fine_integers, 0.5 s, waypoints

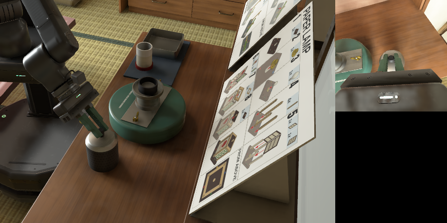R 590 426 123, 33 64 -70, 89 -46 0, 17. Camera 1293 582 849, -74 2 -68, -2 100 5
59000,42624,12319,-21985,-13363,-9284,1715

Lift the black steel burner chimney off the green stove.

58966,42525,12502,-21990,-13365,-9293,3737
